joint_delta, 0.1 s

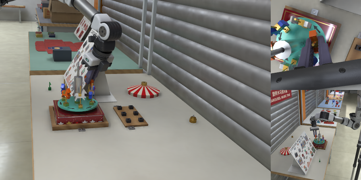R joints -32 110 113 100 72 91 -2, 691 -35 144, -23 37 -90, 85 53 0, 11. Torso joints 678. Base. Camera 491 -1216 509, 29 90 -31, 96 -29 7

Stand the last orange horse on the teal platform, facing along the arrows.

R499496502501505494501489 B500500500
